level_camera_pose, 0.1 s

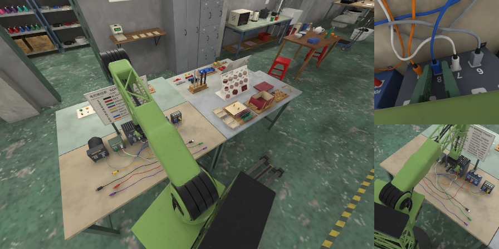R -388 1019 745, -18 94 27, -83 0 -55, 24. Base. Camera 1062, 0 75 66, 100 0 0
R403755436482594527417500445024 B500500500

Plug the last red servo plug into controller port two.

R403754436482594527417500445030
